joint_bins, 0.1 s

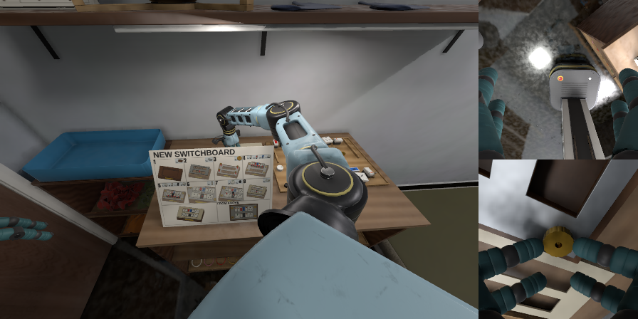R joints 79 61 -104 54 -86 69 -161, 491 -551 43, -4 -8 -100, 90 -43 0, 22, tips 19 -19 109, 19 19 109, -19 19 109, -19 -19 109. L joints 118 30 -115 84 -65 83 -42, 523 142 271, 0 0 -100, 0 -100 0, 112, tips 19 66 131, 19 -66 131, -19 -66 131, -19 66 131. Torso joints 704. Base. Head -54 46. Camera 101 -67 625, 40 -57 -72, -81 -58 0

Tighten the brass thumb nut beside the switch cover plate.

128 128 128 128 129 131 165 8 128 130 127 128 126 127 128 125 127 128 131 127 128 128 128 128 128 128 128 255 128 128 128 128 128 128 128 128 128 128 128 128 128 128 128 128 128 128
